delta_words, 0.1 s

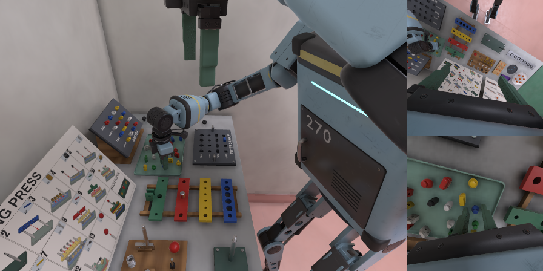R -143 607 649, -1 100 0, 44 0 -90, 28. L -7 109 348, 0 100 0, 25 0 -97, 110. Base. Camera 632, 1 58 81, 100 -2 0

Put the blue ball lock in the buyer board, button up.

R left 1 down 3 tipaway 0 L right 0
